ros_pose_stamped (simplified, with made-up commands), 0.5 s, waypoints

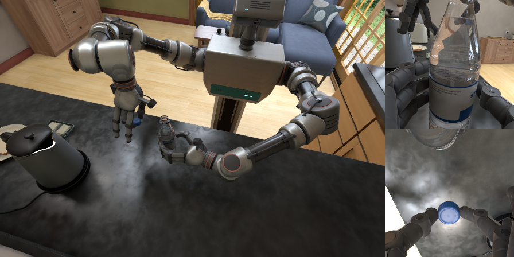R 561 -325 200, 0 0 -100, 99 -15 0, 25, tips 0 -24 145, 23 78 145, 0 19 146, -23 78 145. L 574 -210 137, -23 -97 0, -97 23 0, 53, tips 0 39 145, 23 -32 146, 0 -32 147, -23 -32 146. Camera 928 -48 677, -62 -13 -77, -25 97 4
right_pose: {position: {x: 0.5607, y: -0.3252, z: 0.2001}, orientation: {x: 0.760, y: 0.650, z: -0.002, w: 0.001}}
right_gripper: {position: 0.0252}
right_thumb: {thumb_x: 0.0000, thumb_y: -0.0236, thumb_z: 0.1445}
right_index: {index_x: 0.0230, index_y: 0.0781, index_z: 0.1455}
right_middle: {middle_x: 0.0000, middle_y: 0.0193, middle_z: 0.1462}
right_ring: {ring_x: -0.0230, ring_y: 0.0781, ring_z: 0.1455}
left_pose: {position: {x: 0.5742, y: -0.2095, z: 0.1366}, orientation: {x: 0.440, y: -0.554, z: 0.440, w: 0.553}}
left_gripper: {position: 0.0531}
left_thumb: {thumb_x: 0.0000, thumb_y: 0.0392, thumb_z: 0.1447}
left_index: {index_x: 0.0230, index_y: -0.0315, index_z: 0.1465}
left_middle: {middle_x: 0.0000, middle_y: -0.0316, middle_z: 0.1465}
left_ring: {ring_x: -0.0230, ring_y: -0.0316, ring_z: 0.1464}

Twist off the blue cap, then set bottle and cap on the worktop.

right_pose: {position: {x: 0.5718, y: -0.3511, z: 0.0874}, orientation: {x: 0.760, y: 0.650, z: -0.001, w: 0.001}}
right_gripper: {position: 0.0098}
right_thumb: {thumb_x: 0.0000, thumb_y: -0.0144, thumb_z: 0.1416}
right_index: {index_x: 0.0230, index_y: 0.0781, index_z: 0.1445}
right_middle: {middle_x: 0.0000, middle_y: 0.0053, middle_z: 0.1412}
right_ring: {ring_x: -0.0230, ring_y: 0.0773, ring_z: 0.1451}
left_pose: {position: {x: 0.6092, y: -0.1844, z: 0.1190}, orientation: {x: 0.440, y: -0.554, z: 0.440, w: 0.553}}
left_gripper: {position: 0.0386}
left_thumb: {thumb_x: 0.0000, thumb_y: 0.0213, thumb_z: 0.1419}
left_index: {index_x: 0.0230, index_y: -0.0219, index_z: 0.1446}
left_middle: {middle_x: 0.0000, middle_y: -0.0219, middle_z: 0.1446}
left_ring: {ring_x: -0.0230, ring_y: -0.0218, ring_z: 0.1445}
